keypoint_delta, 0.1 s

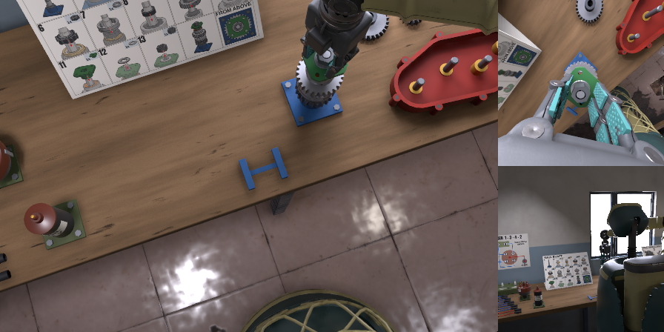R 125 839 359, 0 100 0, 71 0 -70, 39. Base. Camera 1822, 0 98 20, 100 0 0

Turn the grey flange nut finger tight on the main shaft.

R500500500489501484512501517 B500500500
